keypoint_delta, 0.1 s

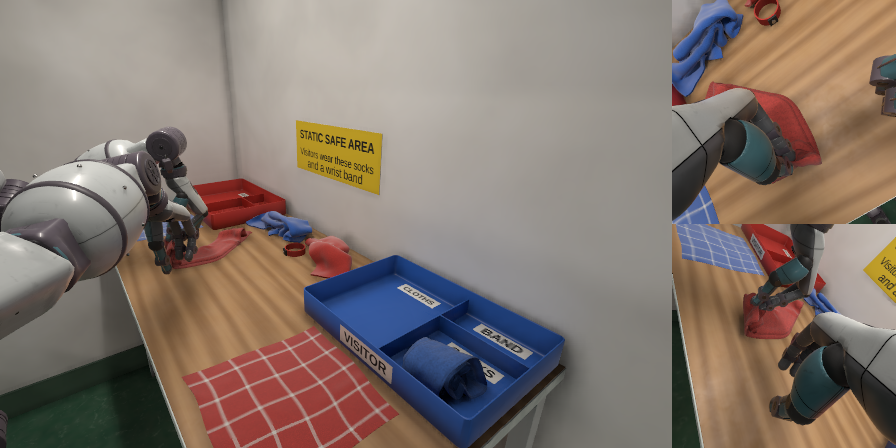R -369 380 755, 0 100 1, 17 0 99, 42, tips 21 26 153, 30 89 155, 6 89 155. L -439 400 927, -45 85 -28, -72 -52 -45, 0, tips 20 -46 154, 31 -61 154, 6 -63 153. Base. Camera 477, 0 36 93, 100 -1 0

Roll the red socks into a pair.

R500500500499500496501500505t500500500i500501500m500499500 L509506506493493495492495494t506465485i497521490m501509495 B500500500
